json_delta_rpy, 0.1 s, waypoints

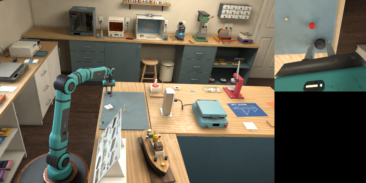R 403 599 24, 0 0 -100, -98 -19 0, 33. Base. Camera 537 -1240 1127, 6 86 -51, 100 -4 6

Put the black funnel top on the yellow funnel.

{"arm": {"position": {"x": 0.8, "y": -0.8, "z": 10.4}, "rotation": {"roll": 0.1, "pitch": -0.2, "yaw": 0.0}, "grip": 0.26}, "base": {"forward": -0.1, "left": 0.2, "turn_left": 0.0}}
